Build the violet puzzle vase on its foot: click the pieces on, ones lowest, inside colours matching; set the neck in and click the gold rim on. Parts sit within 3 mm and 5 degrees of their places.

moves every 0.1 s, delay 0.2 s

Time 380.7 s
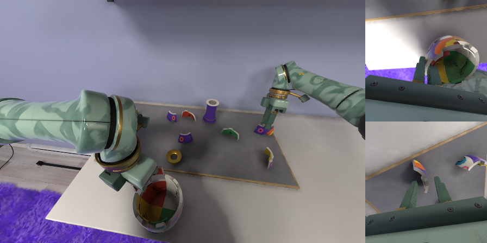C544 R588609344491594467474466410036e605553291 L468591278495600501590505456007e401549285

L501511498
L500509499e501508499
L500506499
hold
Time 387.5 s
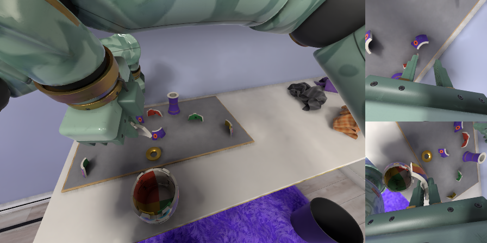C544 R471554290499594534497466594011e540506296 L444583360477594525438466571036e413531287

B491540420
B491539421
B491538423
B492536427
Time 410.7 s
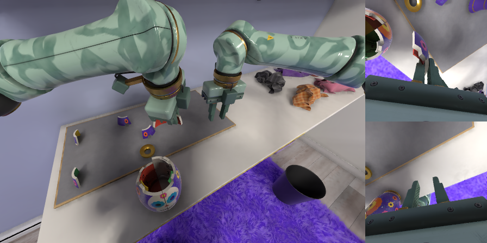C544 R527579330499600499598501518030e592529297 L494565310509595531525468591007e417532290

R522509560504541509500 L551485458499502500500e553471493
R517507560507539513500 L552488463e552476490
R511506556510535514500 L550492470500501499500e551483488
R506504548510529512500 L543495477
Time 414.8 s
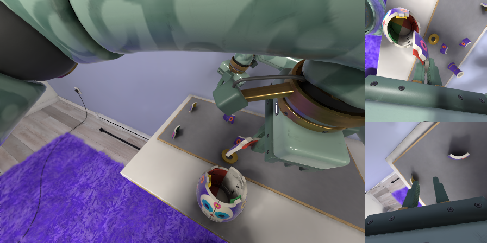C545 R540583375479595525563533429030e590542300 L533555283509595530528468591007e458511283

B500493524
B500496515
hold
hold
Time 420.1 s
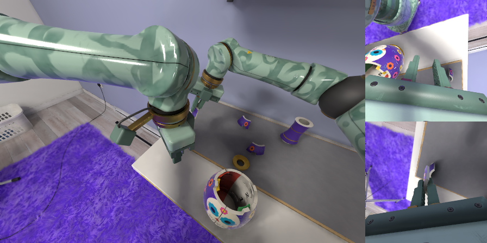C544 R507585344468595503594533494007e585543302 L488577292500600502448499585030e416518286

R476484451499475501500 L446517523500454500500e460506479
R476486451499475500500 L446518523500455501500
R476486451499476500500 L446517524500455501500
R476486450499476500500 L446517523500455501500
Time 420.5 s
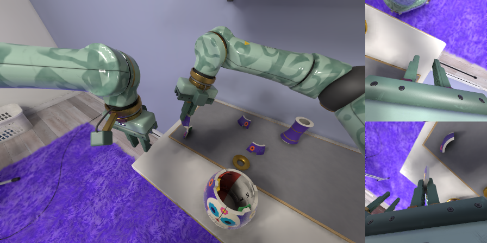C544 R496577322469594491590533529007e581539303 L464584302500600500405500531030e396520277

R477487451499475500500 L445517523500455501500
R477488451499475500500 L445516524500454501500
R477489452499476500500 L445516524499455502500
R477490451499476500500 L445515522497456504500
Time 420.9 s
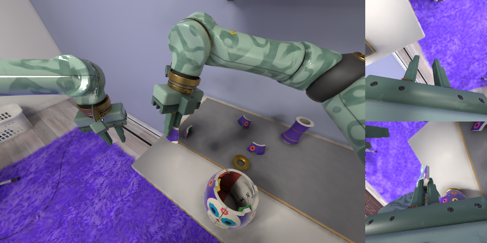C544 R486571301475595480574532560007e571534305 L440591312500600499407500463030e384522268

R477491452500476501500 L446514521494456506500
R477491452500476501500 L447512521491456506500e504511508
R478493452499476500500 L448511520488457505500e507519514
R479495456499478500500 L452509516487461503500e510521516
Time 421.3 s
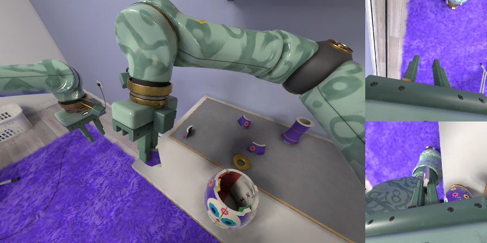C544 R476566280484595472547532582007e556530306 L415597322497600493452492412030e381524266

R481497462499481501500 L460506514488467501500e514521519
R486498471499486501500 L472503511491475500500e515517518
R492500480500491500500 L482502507494484500500e513513514
R496500489500495500500 L491501504497492500500
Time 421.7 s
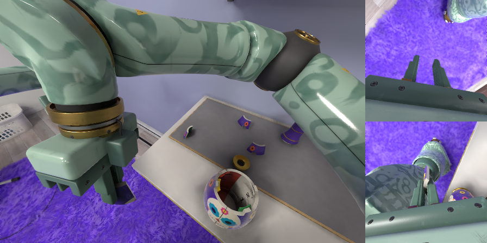C544 R467564261494595468517533593007e538526302 L394601329504596473510473404030e386534273

hold
R500501499
hold
hold
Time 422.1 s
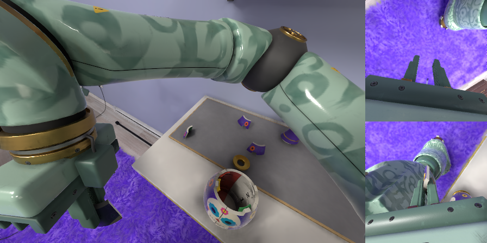C544 R464563255498594467509533594007e532525300 L389601331509595469524467409030e389538277

hold
B500500499
B500501495
B500503487
B501505480
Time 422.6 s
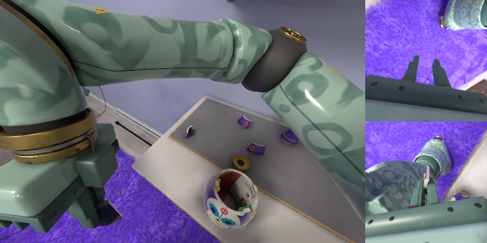C544 R464563255497594467509533594007e532525300 L389601331508595469524468409030e389538277

B501506473
B501507465
B501509458
B501511452
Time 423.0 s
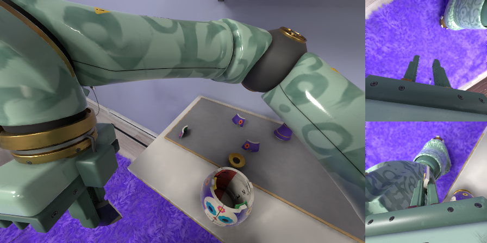C544 R464563255497594467509533594007e533525300 L389601331508595469524468408030e389538277

B501512446
L500501499 B501513441
B502514435
B502515431
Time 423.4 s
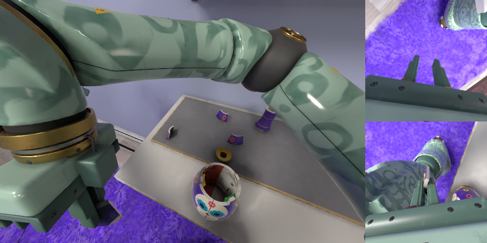C544 R464563255497594467509533594007e533525300 L389601331508595469524468408030e389538277

B502516428
B503517424
B503518421
B503518419
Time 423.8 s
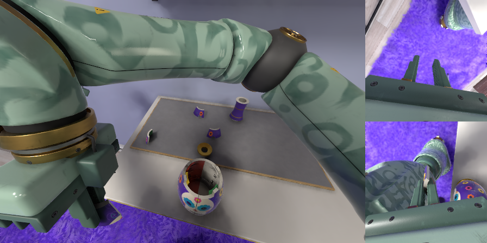C544 R464563255497594467509533594007e532525300 L389601331508595469524468409030e389538277

B503518418
B502518417
B502518417
B503518419
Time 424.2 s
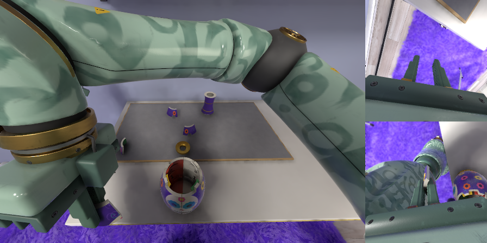C544 R464563255497594467509533594007e532525300 L389601331508595469524468409030e389538277

B503518420
B502517423
B502516425
L501500499500500500500 B502516428
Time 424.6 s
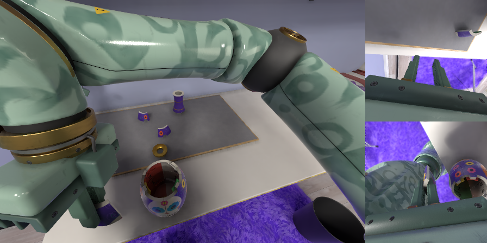C544 R464563255497594467509533594007e532525300 L389601331508595469524468409030e389538277

B502515434
B502514438
B502512444
B502511449
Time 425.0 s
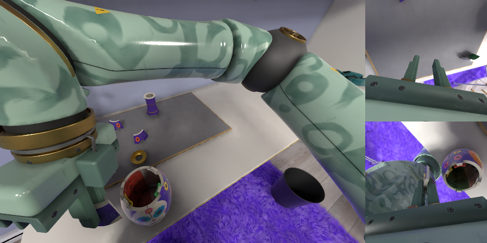C544 R464563255497594467509533594007e532525300 L389601331508594468524467409030e389538277

B501510455
B501509462
B501507468
B500505476
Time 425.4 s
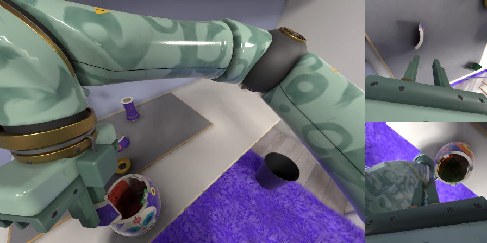C545 R464563255497594467509533594007e532525300 L389601331508594468524467409030e389538277

B500504484
B500502491
hold
hold
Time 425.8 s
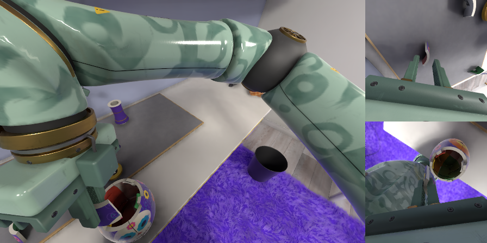C544 R464563255497594467509533594007e532525300 L389601331508595468524467409030e389538277

hold
hold
R497504495500499501500 L496502494500498500500
R494507492500498501500 L493504489500495500500
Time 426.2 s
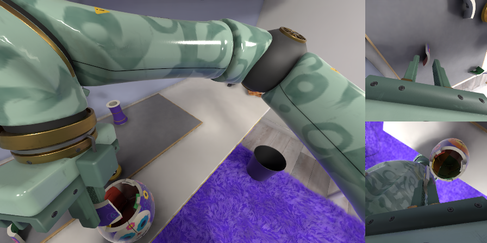C544 R464563255497594467509533594007e532525300 L389601331508595468524467409030e389538277

R495510494500499501500 L494512487500495500500
R499514498 L498520487
R501521501 L501524489500499500500
R501525502 L503525491
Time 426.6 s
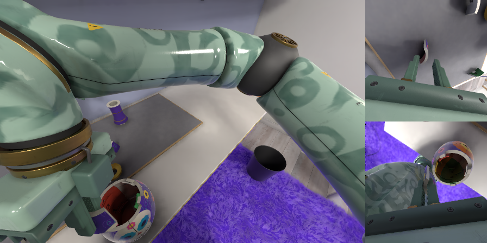C544 R462566253497594467507533594007e531527300 L387605327510595469529467410030e385538274

R501521502 L502519493
R501516501 L501511496
R501512500 L501505498
R500509500
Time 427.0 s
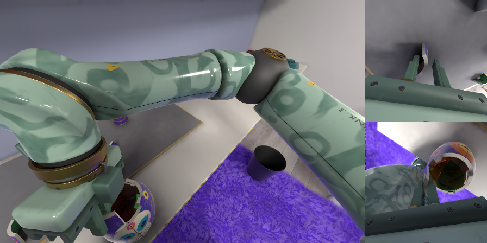C544 R463575254497594467507533594007e531532301 L388613323510595469530467410030e382542271

R501505500
hold
hold
hold
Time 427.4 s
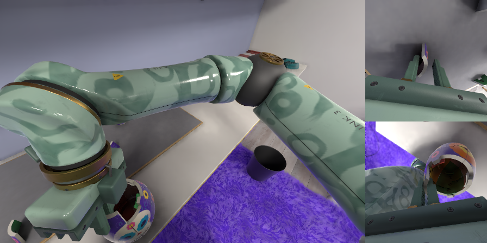C544 R462577255496594467507533594007e531534302 L388614323510595469530467410030e382543271

hold
hold
L500500501
hold
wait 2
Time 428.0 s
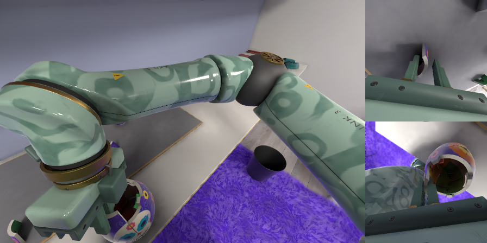C544 R463577255496594467507533594007e531534302 L388614323510595469530467410030e382543271

R500507499 L500501500500500500470
R500508499
R500509499
R500508499
R500505498
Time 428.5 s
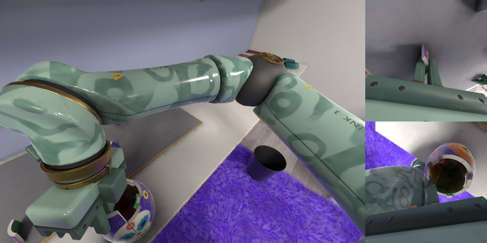C544 R462578255496594467507534594007e531534302 L388614323510595469530467410007e382543271

R500502499
hold
hold
R500502499500500500523
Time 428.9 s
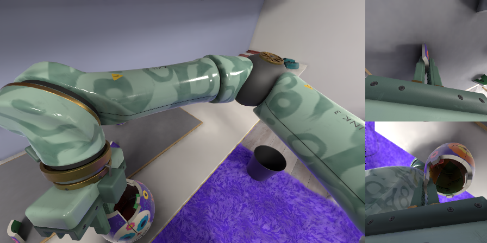C544 R462578255496594467507533594007e531534302 L388614323510594469530467410007e382543271

hold
hold
hold
R501496500 L501496499
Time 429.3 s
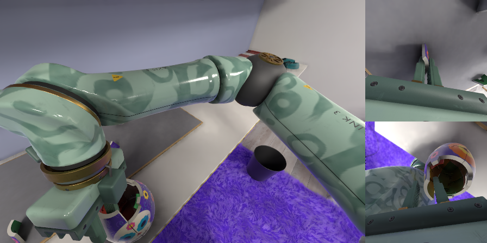C544 R462578255496594467507533594030e531534302 L388614323510595469530467410007e382543271

R501489503 L501489499
R501482506 L505481499503501501500
R501476508 L514474498507504502500
R506477516504502499500 L525470495512511503500
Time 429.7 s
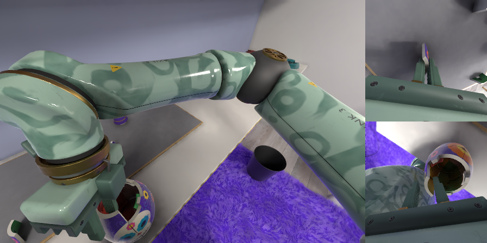C544 R463574256496594467507533594030e532532301 L388611323510595470530468410007e382541270

R516485528512505498500 L537470493515521503500
R525496538517514497500 L546471491514529501500
R533507544518527495500 L550473490512535499500
R536514547515536494500 L551476490508539498500
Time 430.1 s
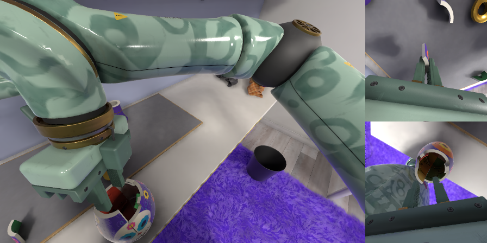C544 R467566266496598478514522597030e537523301 L401597321501599488508488401007e376533263

R536517546510541494500e536500504 L552478489504540498500
R537520544506543495500e537510506 L553479487502539499500
R538522543503545497500e540514505 L554480487500540499500
R538523543501546499500 L554481487499540500500
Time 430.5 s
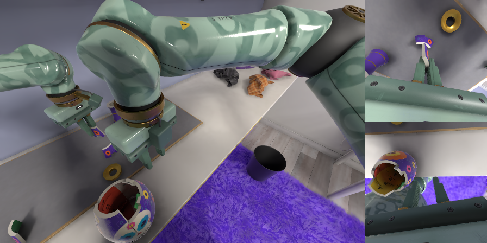C544 R482572286499600498564502576030e552520303 L424587317499600499452499412007e377529262

R538523544501547499500 L554481486499540500500
R538523544501547499500 L554482486500539499500
R538523543501547499500 L555483486500539499500
R538523543500547499500 L555485486499540500500
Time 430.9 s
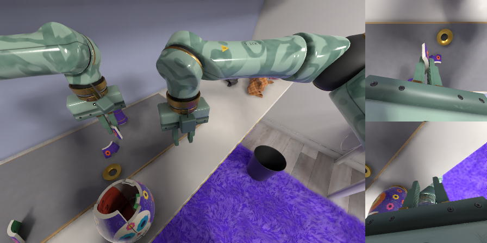C544 R499581305500600500598500517030e570527304 L447577311499600500411499455007e386524270

R538523544500547499500 L555486486499540500500
R538523544500546498500 L554487487500539502500
R537521542499544497500 L553488487502539505500
R536519539496543495500 L553489487504539507500
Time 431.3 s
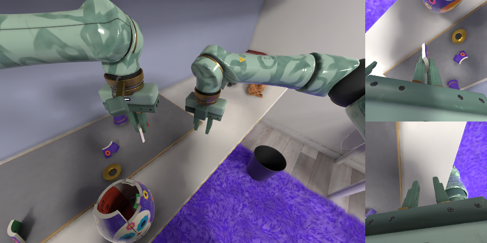C544 R516590325500600499586499449030e583535302 L471570306498600500401498515007e402520281

R535518537492541493500 L553490488506539510500e562489510
R531516533488537493500 L550492490509536510500e558494506
R526512528486533494500 L544495492511532509500
R520508522487526496500 L535497494510525507500
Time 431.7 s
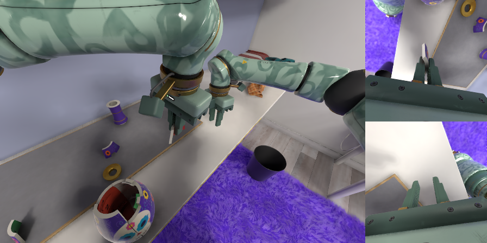C544 R531598342505599487539486409030e585540302 L495565301487599511428483567007e427515287

R513505515490518498500 L525498496508517504500
R506503508494510499500 L514500498505510501500
R501502503498504499500 L504501499502504500500
hold
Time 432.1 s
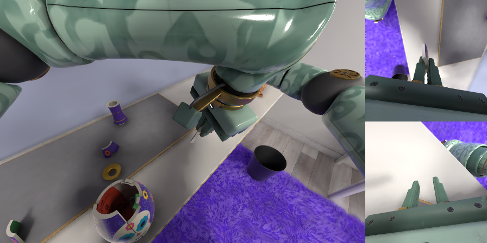C544 R539600350501595468505468405030e576543305 L509562298485595528456468584007e445514287

hold
hold
R500501500
hold
hold
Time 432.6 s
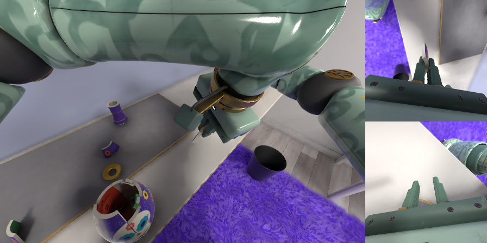C544 R539600351501594467503467406030e574543305 L509563298485594529458467584007e446514287

hold
B500500502
B499498508
L499502499 B498496518
B498494528
B497491537
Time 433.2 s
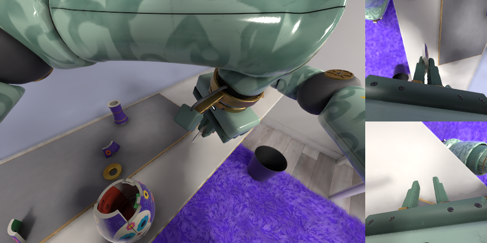C544 R539600351501594467503467406030e574543305 L509563298485595529457467584007e446514287

B496489545
B495488553
L500500499 B495487560
B495485566
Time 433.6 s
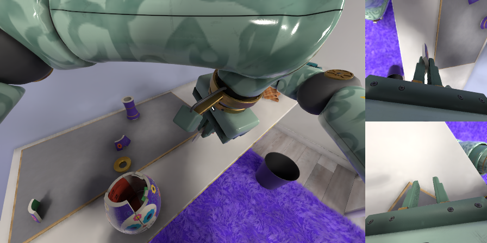C544 R539600351501594467503467406030e574543305 L509563298485595529457467584007e446515287

B494483571
B494482576
B494482578
B494482579
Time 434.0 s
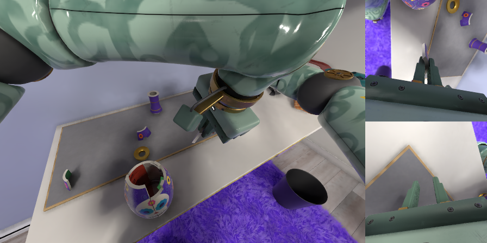C545 R539600351501594467503467406030e574543305 L509563298485595529457467584007e446514287

B494481581
B494482579
B494483577
B494483574
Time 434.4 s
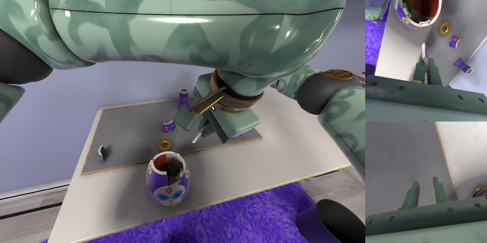C544 R539600351501594467503467406030e574543305 L509563298485595529457467584007e446515287

B494484569
B494485564
B495486558
B496488551
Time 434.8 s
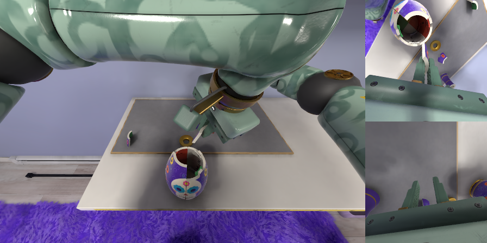C544 R539600351501594467503467406030e574543305 L509563298485595529457467584007e446515287

B497491542
B497493533
B498494525
B499496515
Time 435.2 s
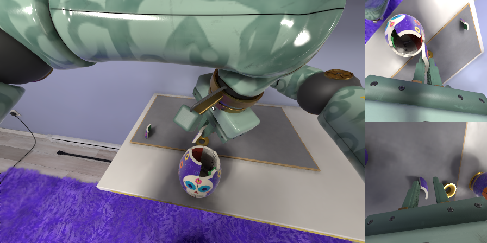C544 R539600351501594467503467406030e574543305 L509563298485595529457467584007e446515287

hold
hold
hold
R496502500500499500500e492496499 L498504501500502501500
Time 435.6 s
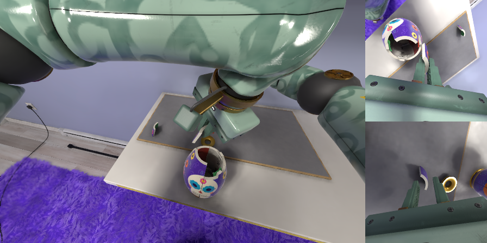C544 R539600351501594467503467406030e574543305 L509563298485595529457467584007e446515287

R492504500 L497508502500504502500
R492511497500499500500 L497511501
R495521494 L499515499500501500500
R498524493 L501520499
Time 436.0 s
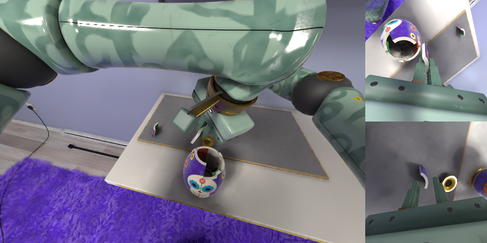C544 R538603352501594467504467406030e571544306 L508566300485594530460467586007e445517289

R499524491 L501524498
R500518492 L500522497
R501511495 L500516497
R500505498 L501511498e501508502
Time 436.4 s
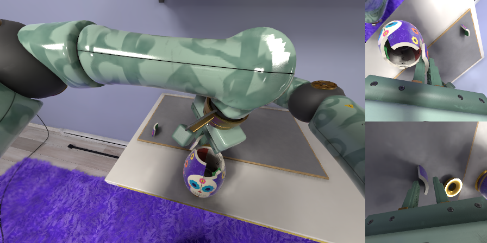C544 R536612349502594467504467406030e573550306 L508574299485594530461467586007e445522290

L501508498
L500505499
R500501499 L500503499
hold
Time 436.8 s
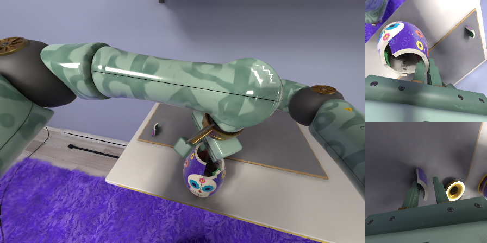C544 R536615348502594467504467406030e574552306 L509580299485594530461467586007e446527291

hold
R500501500500500500470 L500505499
L500508499
hold
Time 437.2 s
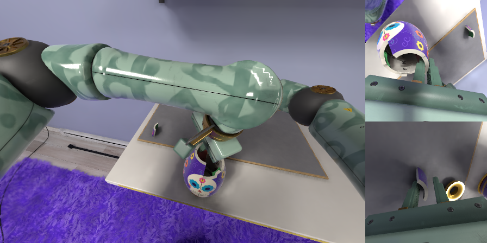C544 R536615348502594467504467406030e574552306 L509580299485594530461466586007e446527292

hold
L499505500
L500503500
L500502499
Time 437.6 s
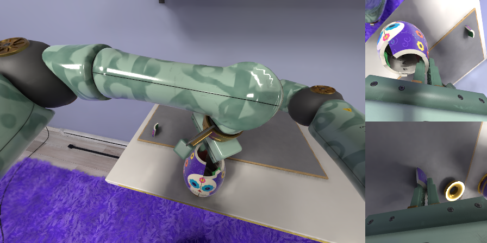C544 R536615348502594467504467406007e574552306 L509580299485594531461466586007e446527292

hold
hold
R500501500 L500506500
L500509500
hold
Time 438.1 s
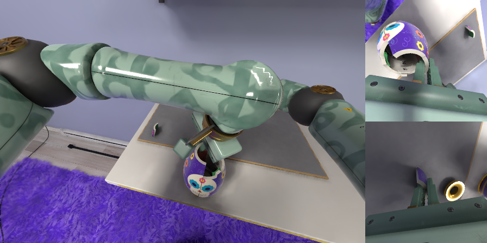C544 R536615348502594467504467406007e574552306 L509579299485594530461466586007e446527292

hold
L500505500
L500502499
L500501499
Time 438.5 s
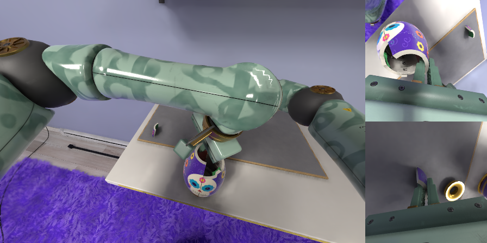C544 R536615348502594467504467406007e574552306 L509580299485594531461466586007e446527292

hold
hold
L500504499
L500505499
L500506499
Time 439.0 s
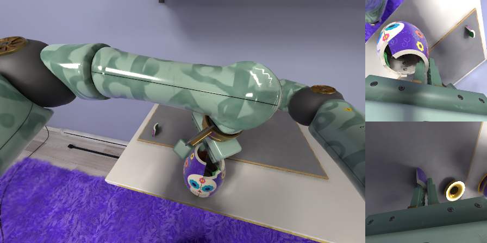C544 R536615348502594467504467406007e574552306 L509580299485594530461466586007e446527291

hold
L500504500
L500502499
L500501499
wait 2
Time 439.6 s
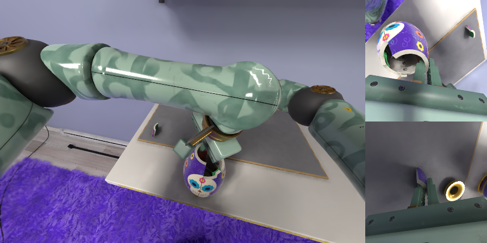C544 R536615348502594467504467406007e574552306 L509580299485594530461466586007e446526292

L500501499500500500523
hold
hold
hold
